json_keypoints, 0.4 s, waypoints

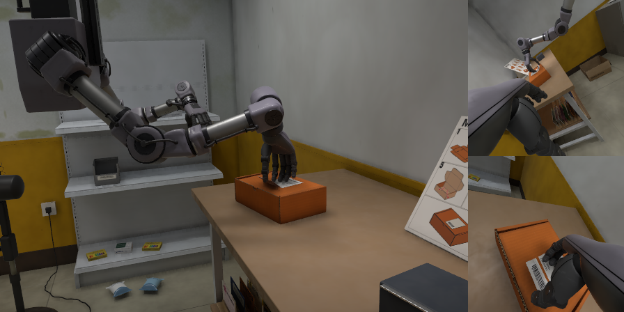R 595 -272 96, -16 -19 -97, 62 75 -25, 58, tips 15 10 125, 24 82 125, 5 84 124, -14 85 122, -36 85 110. L 411 254 153, 6 -17 -98, -30 94 -17, 96, tips 15 12 123, 26 -104 125, 5 -106 125, -16 -106 122, -40 -102 103. Base. Camera 346 -1309 387, 13 97 -21, 99 -15 -5
{"right": {"points": [614.2, -249.1, 212.6, 571.0, -301.3, 106.1, 619.2, -243.0, 86.7], "thumb": [15.1, 9.8, 124.6], "index": [23.7, 82.0, 124.8], "middle": [5.0, 84.0, 124.4], "ring": [-14.1, 84.6, 121.8], "little": [-36.0, 84.7, 109.5]}, "left": {"points": [404.1, 273.8, 271.5, 393.2, 308.3, 143.2, 428.4, 199.6, 163.5], "thumb": [14.6, 12.0, 122.7], "index": [25.8, -104.0, 124.9], "middle": [5.0, -106.4, 125.5], "ring": [-16.1, -106.2, 121.8], "little": [-39.7, -102.0, 103.2]}, "base": [0.0, 0.0, 0.000]}

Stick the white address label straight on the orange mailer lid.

{"right": {"points": [607.2, -257.1, 208.7, 563.3, -309.8, 100.9, 618.1, -243.7, 82.1], "thumb": [15.2, 9.5, 124.6], "index": [24.6, 93.6, 124.8], "middle": [5.0, 90.0, 125.3], "ring": [-14.2, 84.9, 121.8], "little": [-35.9, 84.7, 109.5]}, "left": {"points": [404.0, 274.7, 271.8, 393.1, 309.2, 143.6, 428.2, 200.6, 163.7], "thumb": [14.7, 12.1, 122.6], "index": [25.7, -105.1, 124.6], "middle": [5.0, -105.9, 125.4], "ring": [-16.3, -106.2, 121.8], "little": [-39.3, -101.7, 103.2]}, "base": [0.1, 0.0, 0.000]}
